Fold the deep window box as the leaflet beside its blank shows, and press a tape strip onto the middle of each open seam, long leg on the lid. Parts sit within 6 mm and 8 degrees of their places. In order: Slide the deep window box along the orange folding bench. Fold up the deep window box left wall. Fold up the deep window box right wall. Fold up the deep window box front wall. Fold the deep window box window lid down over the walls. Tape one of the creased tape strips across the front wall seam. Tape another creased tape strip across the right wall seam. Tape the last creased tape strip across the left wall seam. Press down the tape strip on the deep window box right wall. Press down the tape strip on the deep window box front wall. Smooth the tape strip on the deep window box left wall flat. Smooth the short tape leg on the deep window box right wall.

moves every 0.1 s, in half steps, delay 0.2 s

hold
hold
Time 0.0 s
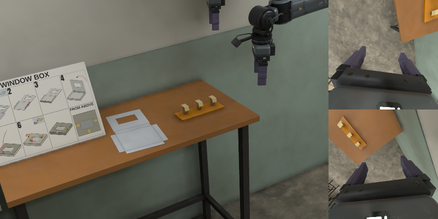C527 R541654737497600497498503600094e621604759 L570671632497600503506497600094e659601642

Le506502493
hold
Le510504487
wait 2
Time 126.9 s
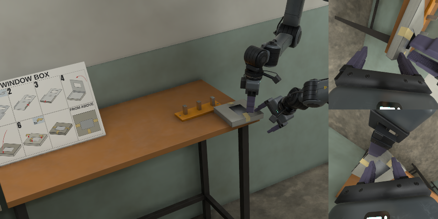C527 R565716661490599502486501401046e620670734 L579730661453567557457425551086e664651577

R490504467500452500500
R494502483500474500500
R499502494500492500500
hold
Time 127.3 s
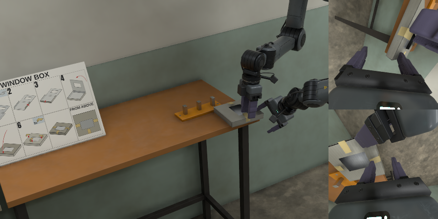C527 R562717651490599497534500406046e621670725 L579730661453567557457425551086e664651577

hold
hold
R499508503500500500500
R500518504
R500518504
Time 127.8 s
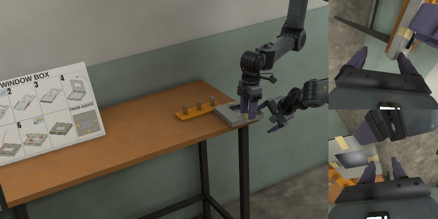C527 R562717650490599496538500407046e621670724 L579730661453567557457425551086e664651577

R499512503
R499506503
hold
R500502500
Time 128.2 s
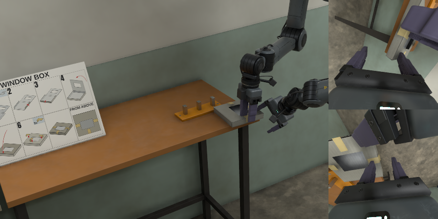C527 R561721651490599497538500407046e622670724 L579730661453567557457425551086e664651577

R500502500
hold
hold
hold
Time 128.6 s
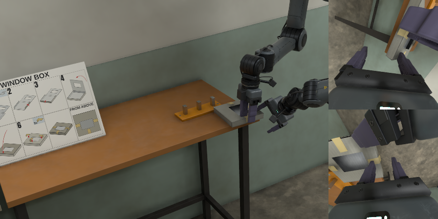C527 R561721651490599496538500407046e622670725 L579730661453567557457425551086e664651577

R501500497
hold
R503500497
R503502497
R502502495
R501500497
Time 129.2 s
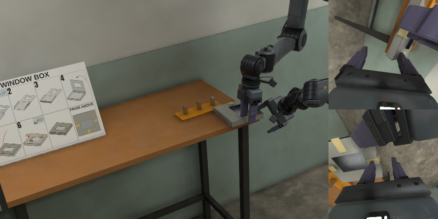C527 R562721650490599497538500407046e622670724 L579730661453567557457425551086e664651577

hold
hold
hold
R502502499
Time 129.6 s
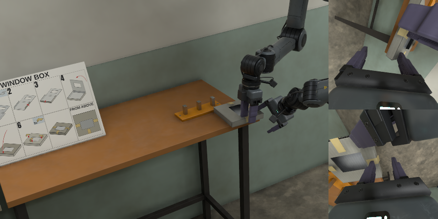C527 R562721650490599497538501407046e621670724 L579730661453567557457425551086e664651577

R501502497
hold
R501500497
R503500497
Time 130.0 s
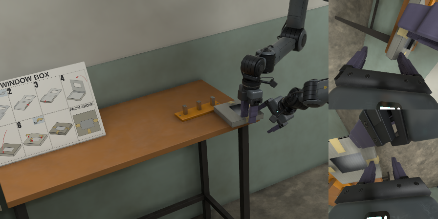C527 R562721650490599497538501407046e621670724 L579730661453567557457425551086e664651577

R503502497
R501502497
hold
hold
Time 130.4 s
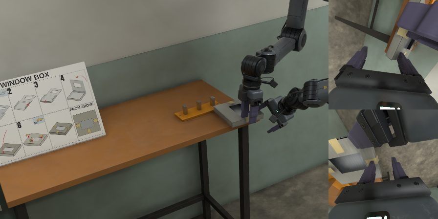C527 R562721649490599497538501407046e621670724 L579730661453567557457425551086e664651577

hold
R500496500
R502492504502498499500
R505490520510498493500
R506492537520498487500
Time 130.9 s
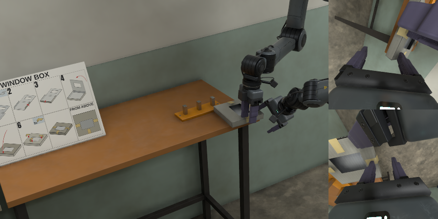C527 R562721649490599497538501407046e621670724 L579730661453567557457425551086e664651577

R497500538520498491500
R493508529515500500500
R497514517513500505500
R498516505511500506500
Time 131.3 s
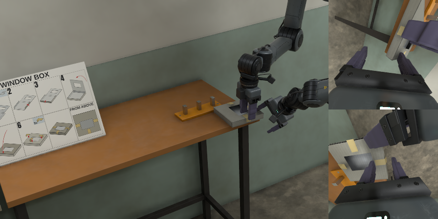C527 R562720657496599510539511409046e617670725 L578730661453567557457425551086e664651577

R498514501508500503500
R500510500
hold
hold
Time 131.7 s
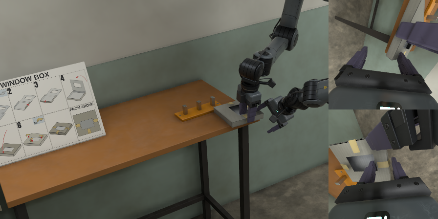C527 R562723658493598517539518410046e613669725 L579730661453567557457425551086e664651577

R500500500
hold
R501500502
R500500504
R496502506500502500500
R496502506
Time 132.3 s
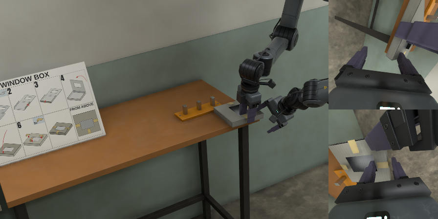C527 R562723657493598516539518410046e613669725 L579730661453567557457425551086e664651577

R498500505
R499500507
hold
R499500503
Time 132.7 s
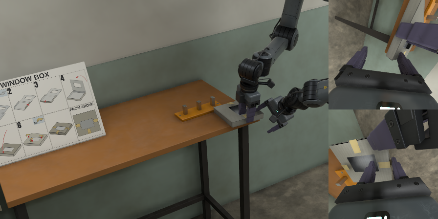C527 R561724659493598516538518409046e614669726 L579730661453567557457425551086e664651577

hold
R499500503
hold
hold
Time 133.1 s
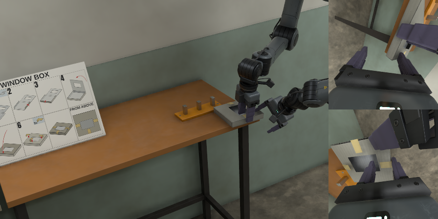C527 R561724659493598516538518409046e614669727 L579730661453567557457425551086e664651577

hold
hold
R501500502
hold
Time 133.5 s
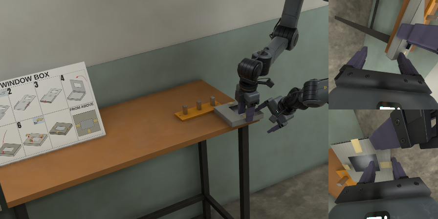C527 R561724660493598516538518409046e614669727 L579730661453567557458425551086e664651577

hold
hold
hold
hold
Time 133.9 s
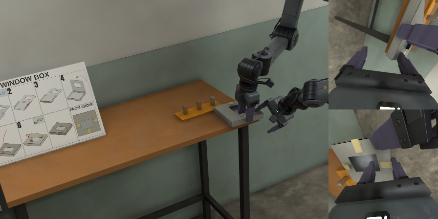C527 R561724660493598516538518409046e614669727 L579730661453567557458425551086e664651577

L502504499
hold
L502506499
L504508498
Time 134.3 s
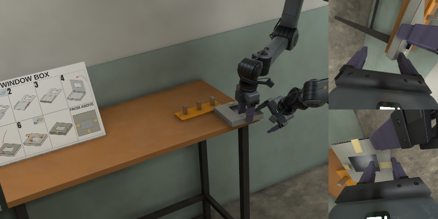C527 R561724660493598516538518409046e614669727 L579730661453567558458425551086e664651577

hold
hold
hold
R499500503
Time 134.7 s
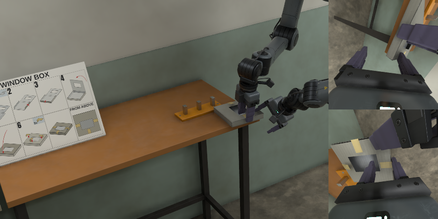C527 R561724660493598516538518409047e614669727 L579730661452566558458425551087e664651577

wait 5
R499500503
hold
hold
hold
hold
R500500500
hold
R501500497
R504500494
R505500491
hold
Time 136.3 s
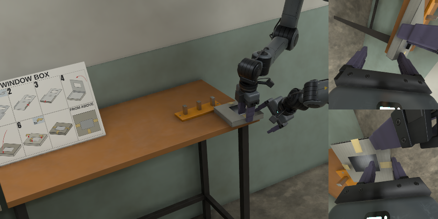C527 R561724660493598516538518409046e614669727 L579730661452566558458425551087e664651577

hold
hold
hold
hold
hold
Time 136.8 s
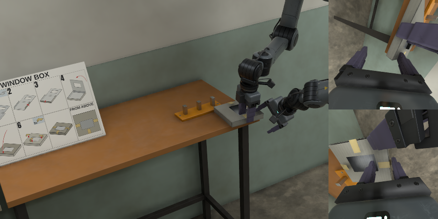C527 R561724658493598516538518409046e614669726 L579730661452566558458425551086e665651577

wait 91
R499500503
R498500505
R498500505
R500500504
hold
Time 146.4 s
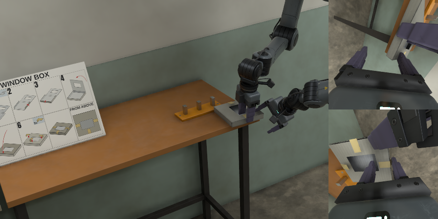C527 R561724659493598516538518409046e614669726 L579730661452566558458425551086e665651577

R501500502
hold
R499500503
hold
